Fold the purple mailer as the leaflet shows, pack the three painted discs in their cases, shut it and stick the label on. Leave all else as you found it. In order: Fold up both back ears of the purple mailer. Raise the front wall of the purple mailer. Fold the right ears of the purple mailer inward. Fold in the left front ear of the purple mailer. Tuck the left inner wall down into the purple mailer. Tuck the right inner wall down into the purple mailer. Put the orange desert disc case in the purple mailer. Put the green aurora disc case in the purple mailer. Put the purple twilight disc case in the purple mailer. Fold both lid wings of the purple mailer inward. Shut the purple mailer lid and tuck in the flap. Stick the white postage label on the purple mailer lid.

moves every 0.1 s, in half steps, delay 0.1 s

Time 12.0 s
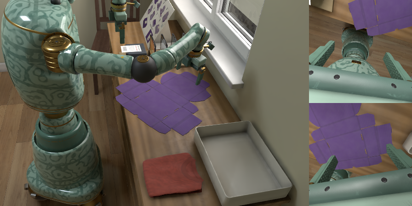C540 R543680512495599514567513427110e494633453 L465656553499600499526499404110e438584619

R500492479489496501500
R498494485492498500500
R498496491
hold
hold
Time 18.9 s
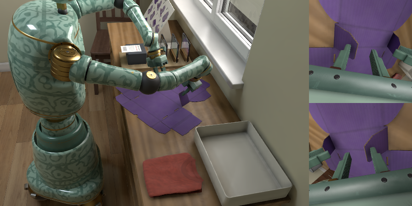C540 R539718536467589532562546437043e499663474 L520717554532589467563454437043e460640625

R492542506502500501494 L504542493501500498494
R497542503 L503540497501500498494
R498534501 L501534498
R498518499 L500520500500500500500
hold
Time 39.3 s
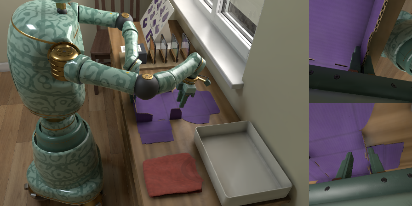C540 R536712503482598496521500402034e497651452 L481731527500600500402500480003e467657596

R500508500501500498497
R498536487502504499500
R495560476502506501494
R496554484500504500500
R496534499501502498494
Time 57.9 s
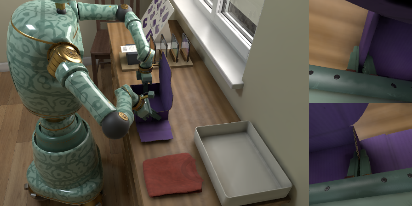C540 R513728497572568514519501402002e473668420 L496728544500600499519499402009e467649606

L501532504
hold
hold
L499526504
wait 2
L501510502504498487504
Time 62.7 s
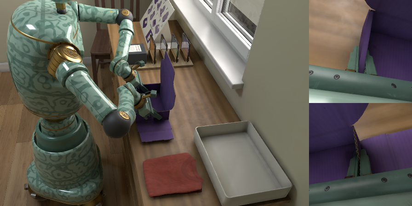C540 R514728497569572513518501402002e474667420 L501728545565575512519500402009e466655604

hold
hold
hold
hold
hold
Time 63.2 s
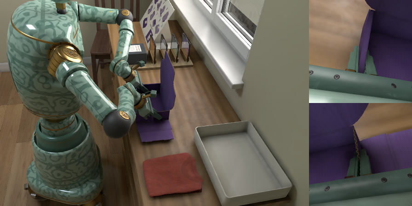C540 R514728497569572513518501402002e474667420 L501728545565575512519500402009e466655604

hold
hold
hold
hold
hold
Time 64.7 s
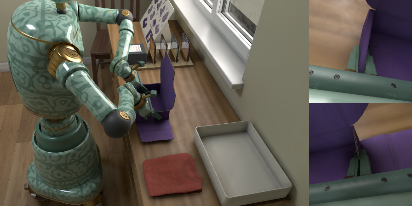C540 R514728497569571514518501402002e474667420 L501729545565575512519500402009e466655604

R498510501 L501526502
R498512501502500494500 L501528502
hold
hold
L503518503507498498497
L503510505511498499500
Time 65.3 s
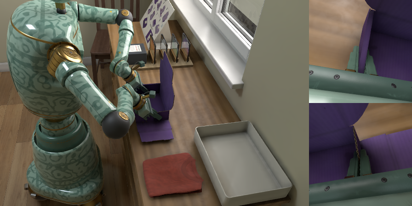C540 R514728497570570514518501402002e473668420 L501729545565575513519500402009e466655604

L503508505511498497504
hold
L503518505
L503526505
hold
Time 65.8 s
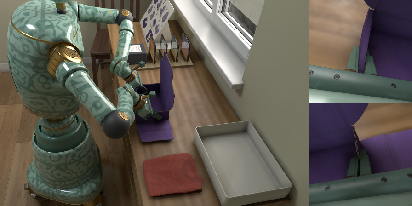C540 R514728497570570514518501402002e473668420 L501729545564575514518502402009e467655603

L503528505
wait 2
L503510503501496496500
L504496501497496497510
L502488499495496511509
L499484496495498526500
L497492497497500526500
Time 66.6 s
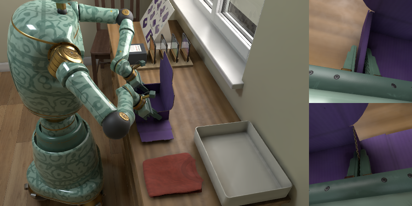C540 R514728497570570514518502402002e473668420 L501727545562578512519499402018e466654605

L495500496498500522500
L494504498496498520500
L494504500496498522500
L494506500494500527500
L492508498494500534500
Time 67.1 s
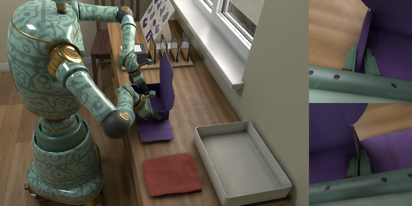C540 R514728498570570514519502402002e473668420 L499727545540591508520500402018e466653608

L492508498493500538500
L492506498493500538500
L492506500493500538500
L492506498494500536500
L496502499496500522500
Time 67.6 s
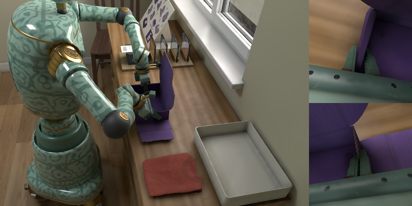C540 R514728498570570514519502402002e473668420 L497729544509600502520500402018e466655608

L498500499
hold
hold
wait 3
L499502502
hold
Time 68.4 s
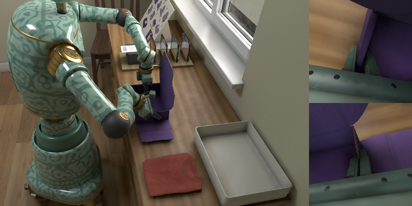C540 R514728498570570514519502402002e473668420 L497729544500600500519500402018e466656607

hold
hold
L501500502500500500482
L505500504
L503500503500502500500
L504502501
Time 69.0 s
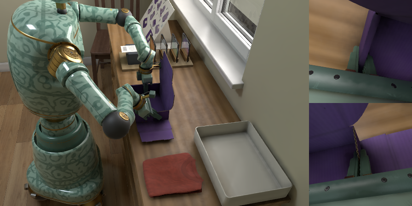C540 R514728498570569514519502402002e473668420 L497729545500600500519500402009e466656608

L502508501
L502514501
L502516501
hold
hold
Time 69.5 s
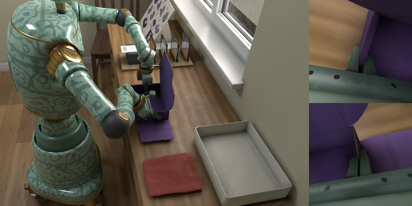C540 R514728497571569514518502402002e473668420 L497729545500600500518500402009e465656607

R500506506501500496511
R501496511500500500500
R498468508498500514500e515476506 L501516502
R495440505496500528500e518450497
R496430501494500534500e517444499
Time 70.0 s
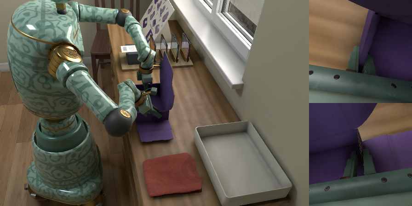C540 R513723499565575513518502402013e475666421 L497729545500600500518500402009e466656608

R499434498496500536500
R500456471504496537500
R501480444513494533503
R503496430518494530500
R503502430518492530493
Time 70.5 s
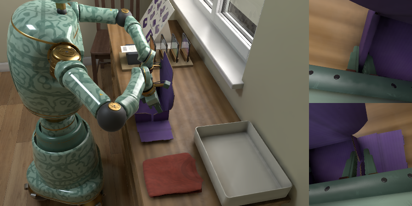C540 R513712490537591517520510403016e471653414 L497729545500600500518500402009e466656608

R501506432516492530500
R501510432516494530493
R501512432516494530500
R501512432516492530495 L501516502498498499500
R499510431518492530500 L501516502484498498500
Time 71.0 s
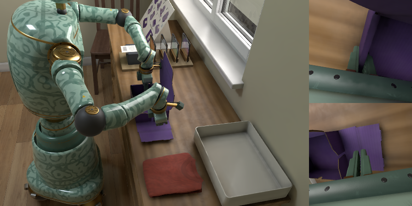C540 R514714471509594533520531407000e456649404 L497729545500600500518500402009e466656608

R499510437517494528500 L499516502470498496500
R499516468510496515500 L499516502462498493500
R498524506503498505500 L498516501462498495500
R494518544 L498514501464496496500
R490508566 L498514501470496498500
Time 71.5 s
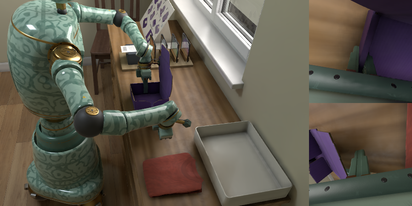C540 R513719463493590542517543411000e456649404 L497729545506595470516469406009e459663622

R492496550 L498514499496498501500
R496488520 L498516499523498507500
R497488510 L498516499537498509500
R497492518 L500516500540500507500
R496490534506500502500 L499516502540500507500
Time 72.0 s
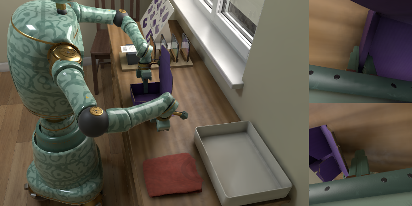C540 R511717472493590542517543411000e459650405 L497729544504598479518478404009e460663621

R494488544512500503510 L501516504538498507500
R492484550520500504509 L501516504526498505500
R493480554526500503532
R491486552530498504500
R493498546532498505540
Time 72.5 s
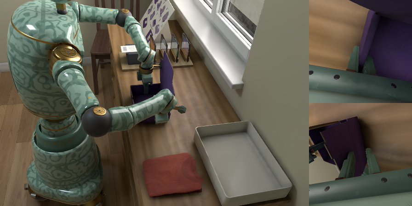C540 R509713485490582556516557420039e461651407 L497729544500600498518498402009e465656608

R494514542526500505500
R494524542512500503495e518508511
R494526542490500499500
R493524538470500496492
R495526532462500493500
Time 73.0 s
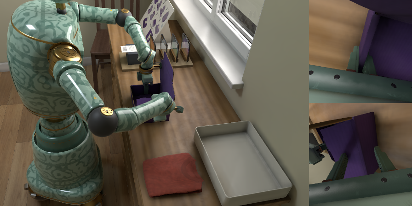C540 R507717496488577563515564425052e465654409 L497729544500600499518499402009e465656608

R497530524460500493496
R501532513460500493500
R500536506460500495494
R501538502462500495500
R501540502462500493490
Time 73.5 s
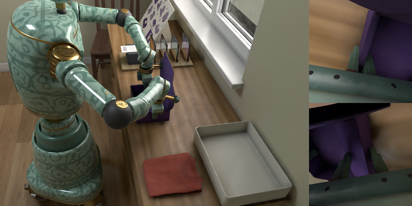C540 R506725499495596527518528406043e478655420 L497729544500600500519500402009e466656607

R502540499462500493500
R500536500464500494493
R501526496464500494500
R501516496468500495490
R504508495486500498490
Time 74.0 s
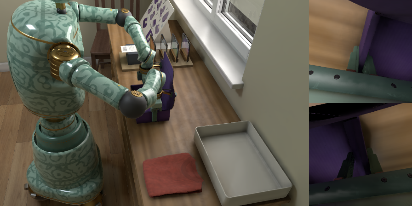C540 R507730498501600496519496402029e487655431 L497729545500600500519500402009e465656608

R502510494496500499490
R502508494496500499490
R501506496496502499490
R501502498506502502490
R501498498516500502491
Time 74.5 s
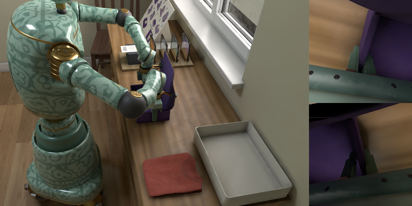C540 R507730496500600501519501402014e485655429 L497729545500600500519500402009e465656608

R500496500512500501493
hold
hold
R501514504494500498500
R501532502488500499496
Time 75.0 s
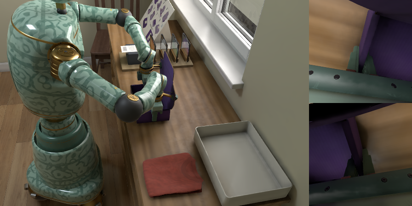C540 R507730496500600504519504402010e484655427 L497729545500600500519500402009e465656608

R501534502492500500500
hold
R499524502498502501497
R499522502498502501497
hold
R499520504499500502519 L499514498500500500519
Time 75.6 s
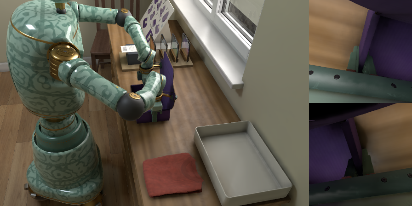C540 R507732496502600499519499402009e485656429 L497729545500600500519500402009e465656608

R501510502500500500500 L500504500
R504492501 L500486500500500500515
R504454499501500498500e500470494 L504440501
R501416496 L501408504
R502404484 L493400517
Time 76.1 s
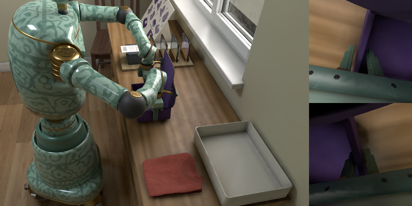C540 R508725496502600500519500402028e485653429 L498721545500600500519500402029e466653609

R511412470 L488408536500504500500
R520438443 L477428560499514502500
R525464420 L469446580501522502504
R528480408 L464456590501524502500
R527486412 L461460591501526502500
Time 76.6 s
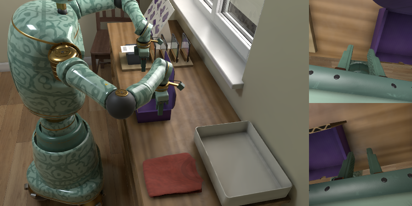C540 R513708482502600500519500402028e478644419 L492700560501600500507500400033e461637623

R517494447 L461464593499526502500
R506498481 L460466595499526502500
R501500498 L460474597501526502500
L460480597501526502503
R500500500500500500500 L458486596501526502500
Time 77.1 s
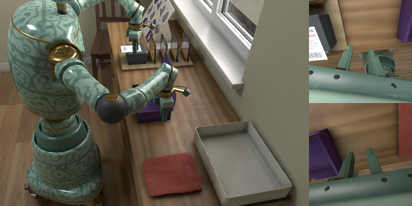C540 R517706472502600500519499402028e471645413 L481691586501600499482499402033e445633646

L455492597502526501500
L455494599502526501500
L457494600501524502500
L457496598501524502500
L457496598501526502500
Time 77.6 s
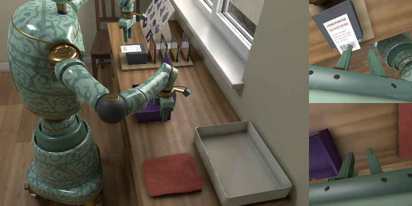C540 R517706472502600500519499402028e471645414 L470688612501600499459500409036e420637663

L457494600501526502500
L457494600501526502500
L457494598501526502500
L457494598501526502500
R498500499 L457494600502526501500
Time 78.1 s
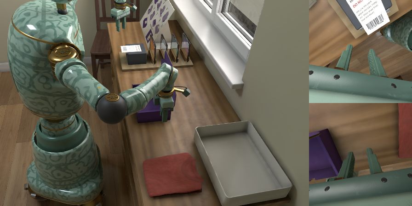C540 R517706472502600500519499402028e471645414 L458686639500600499438500421036e395641669

L458496594500524500500
L473498559499514502500
R500500500
hold
L500500500502500501500
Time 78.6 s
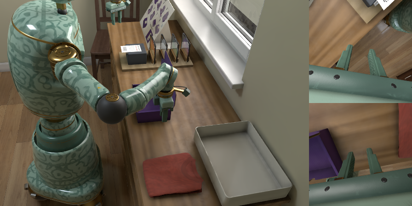C540 R517706472502600500519499402028e471645414 L451685655500600499428499431036e381643669

L498500501 B500500499
B500503493
B499508481
B498514467
B498519454
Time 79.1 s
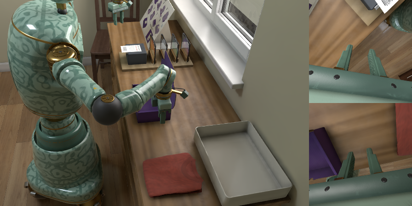C540 R512706467502600500514499401028e464645412 L457685654500600500424500435036e388643672

B498523444
B497526436
B497528430
B498529427
B498529427
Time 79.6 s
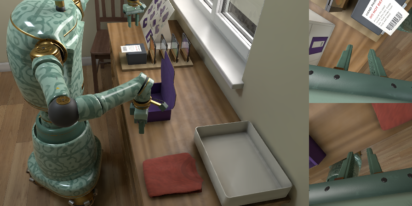C540 R492706453502600499491499400028e437645409 L479685646500600500412500453036e412643679

B497529430
B497526436
B498522445
B498518455
B499514466
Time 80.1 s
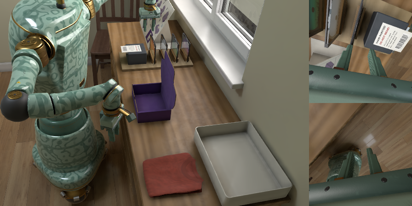C540 R467706442502600499468499405028e401645413 L501685633500600500403500476036e445643680

B499508480
hold
hold
hold
hold
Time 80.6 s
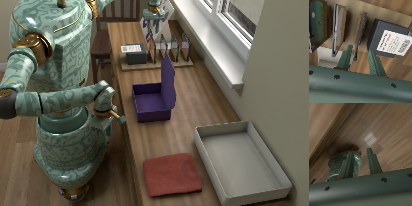C540 R461706440502600499463499407028e392645416 L505685630500600500402500481036e454643679

L503542497500502500500
L504580493500502500496
L502576494
L501554498499502498496
L498530499
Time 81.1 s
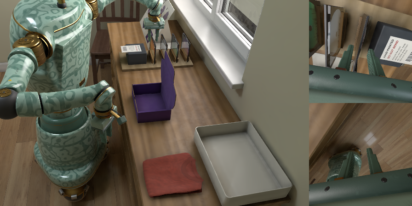C540 R461706441502600499463499407028e392645416 L506701629500600500402500482028e454646679

L498514501
hold
hold
hold
L500498500500500500480
hold
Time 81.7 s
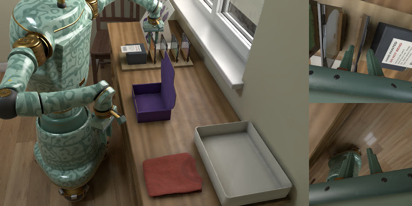C540 R461706441502600499463499407028e392645416 L506703629500600500402500482028e454646680

hold
hold
hold
L498500499500500500497
L498500499500500500506
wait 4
L500460492
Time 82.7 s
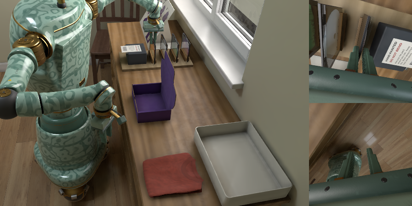C540 R461706441502600499463499407028e392645416 L506702629500600500402500482010e454646680

L504426478
L509440446
L516474415
L518492399
L517496399e573486440
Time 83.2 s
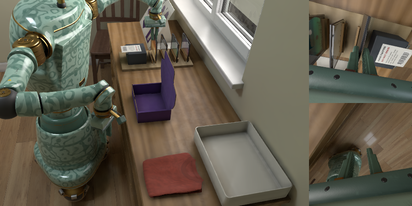C540 R461706441502600498463499407028e392645416 L509691614500600500402500482010e468644671

L510494399
L500490398499500498500
L475486405501500490500
L451482415502500484500
L431480430502500480500
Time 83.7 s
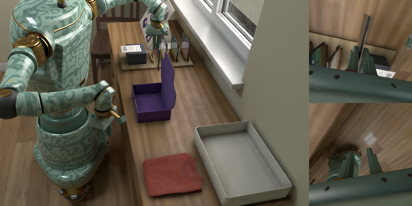C540 R461707441502600498463499407028e392645416 L508690589503600501402503482010e481640657

L424480439502500478500
L434484431502498478500
L451490417504498478500
L475498405504500478500
L498502398503500476500
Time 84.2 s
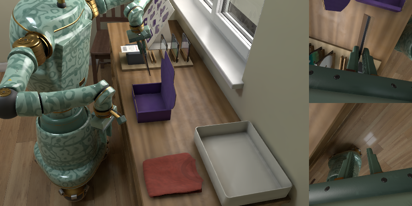C540 R461706441502600498463499407028e392645416 L491686566526596506405526482010e493628630

L513506396503500476500
L519508397503500476500
L521510398503500476500
L521508396503500476500e489508385
L521508396503502476500
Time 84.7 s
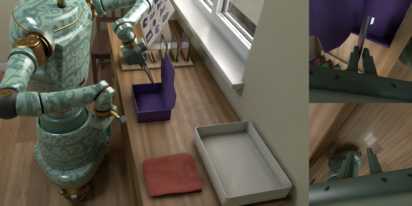C540 R461706441502600498463499407028e392645416 L494688540545589510413546483010e494624602

L521508404502502478500
L513502441500500485500
hold
L502498501
hold
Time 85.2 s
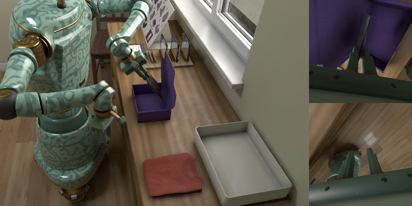C540 R461706440502600499463499407028e392645416 L498690521558581511421559484010e490626581

L502504499501500498500
L511526497501500496500
L520552495502500494500
L523562494502502492500
L523562494502502492500e505558491
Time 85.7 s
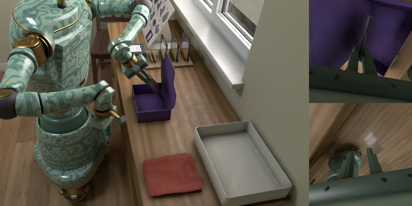C540 R461706441502600499463499407028e392645416 L501696520559580512422561484010e490631580

L518560497
L512556501499500496500
L508540502
L504520501501500498538
L499506502
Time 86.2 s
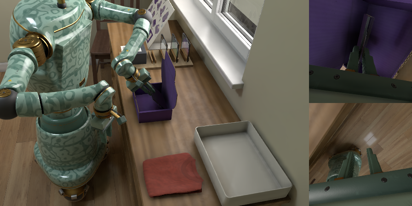C540 R461706441502600499463499407028e392645416 L505712520563576513425564485011e491645578

hold
hold
L500500500499500504524
L498508499498500516500
L496520501496500530518
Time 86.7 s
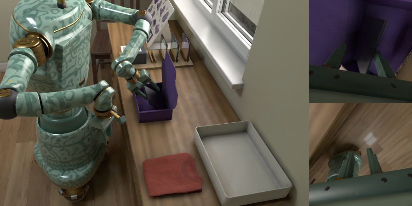C540 R461706441502600499463499407028e392645416 L505712520563577513424564485072e491645578

L498532501493500538500
L498542501491500537500
L494550500491500537500
L490550499493500538500
L490542499494500536500
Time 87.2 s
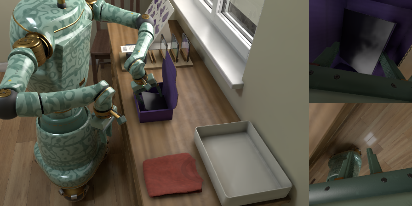C540 R461706441502600499463499407028e392645416 L504722520534594507408535482090e494654586

L488534499494500536500
L488518499493500533500
L485496500494500527491
L486452504498500516500
L488414513499500504475
